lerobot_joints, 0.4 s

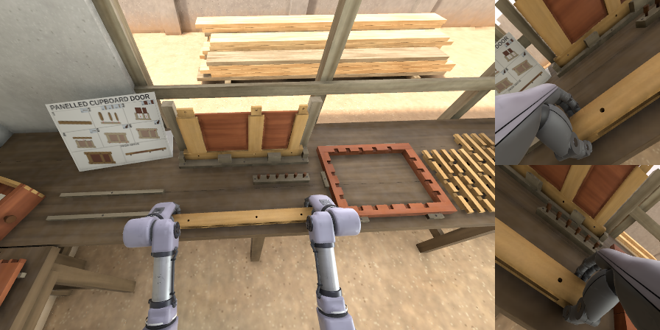R joints 7 -1 104 -1 -75 0, 516 -265 23, 0 0 -100, 100 0 0, 48, tips 15 15 124, 23 77 125, 5 77 126, -13 75 122, -36 83 109. L joints 7 -2 105 -2 -75 0, 514 258 24, -1 0 -100, -100 0 1, 48, tips 15 -15 125, 23 -77 126, 5 -79 125, -13 -75 122, -33 -73 109. Torso joints 428. Base. Head -3 54. Camera 233 -4 752, 59 -3 -81, -5 -100 0
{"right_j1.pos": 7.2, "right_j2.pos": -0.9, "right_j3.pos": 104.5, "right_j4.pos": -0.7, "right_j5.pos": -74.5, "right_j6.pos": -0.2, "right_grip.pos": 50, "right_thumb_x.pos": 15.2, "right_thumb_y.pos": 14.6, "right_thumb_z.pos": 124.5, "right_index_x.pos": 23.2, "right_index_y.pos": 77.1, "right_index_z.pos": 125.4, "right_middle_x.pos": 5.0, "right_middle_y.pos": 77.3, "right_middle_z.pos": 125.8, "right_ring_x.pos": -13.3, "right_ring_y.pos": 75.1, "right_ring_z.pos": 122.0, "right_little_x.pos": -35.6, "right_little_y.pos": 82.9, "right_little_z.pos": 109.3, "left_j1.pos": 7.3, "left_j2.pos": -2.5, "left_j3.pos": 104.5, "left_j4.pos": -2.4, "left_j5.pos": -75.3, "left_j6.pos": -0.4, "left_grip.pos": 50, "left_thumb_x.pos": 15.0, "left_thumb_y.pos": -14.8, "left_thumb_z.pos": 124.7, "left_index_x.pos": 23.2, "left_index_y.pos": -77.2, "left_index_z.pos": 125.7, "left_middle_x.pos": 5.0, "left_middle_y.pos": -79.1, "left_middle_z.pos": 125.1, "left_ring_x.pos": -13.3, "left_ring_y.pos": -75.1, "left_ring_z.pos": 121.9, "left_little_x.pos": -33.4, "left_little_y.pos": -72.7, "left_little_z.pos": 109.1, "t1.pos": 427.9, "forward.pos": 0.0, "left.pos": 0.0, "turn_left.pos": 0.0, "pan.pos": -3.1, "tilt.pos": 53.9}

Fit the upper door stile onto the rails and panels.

{"right_j1.pos": 7.5, "right_j2.pos": -0.9, "right_j3.pos": 104.6, "right_j4.pos": -0.7, "right_j5.pos": -75.0, "right_j6.pos": -0.2, "right_grip.pos": 30, "right_thumb_x.pos": 20.9, "right_thumb_y.pos": 65.8, "right_thumb_z.pos": 103.3, "right_index_x.pos": 21.2, "right_index_y.pos": 49.9, "right_index_z.pos": 117.3, "right_middle_x.pos": 5.0, "right_middle_y.pos": 62.4, "right_middle_z.pos": 120.7, "right_ring_x.pos": -13.6, "right_ring_y.pos": 72.2, "right_ring_z.pos": 122.0, "right_little_x.pos": -33.6, "right_little_y.pos": 73.9, "right_little_z.pos": 109.3, "left_j1.pos": 7.5, "left_j2.pos": -2.5, "left_j3.pos": 104.9, "left_j4.pos": -2.5, "left_j5.pos": -75.8, "left_j6.pos": -0.5, "left_grip.pos": 30, "left_thumb_x.pos": 20.9, "left_thumb_y.pos": -66.6, "left_thumb_z.pos": 103.5, "left_index_x.pos": 21.2, "left_index_y.pos": -48.5, "left_index_z.pos": 117.4, "left_middle_x.pos": 5.0, "left_middle_y.pos": -62.1, "left_middle_z.pos": 121.1, "left_ring_x.pos": -13.4, "left_ring_y.pos": -71.5, "left_ring_z.pos": 121.9, "left_little_x.pos": -32.8, "left_little_y.pos": -72.4, "left_little_z.pos": 109.1, "t1.pos": 427.9, "forward.pos": -0.1, "left.pos": 0.0, "turn_left.pos": 0.0, "pan.pos": -3.2, "tilt.pos": 53.9}
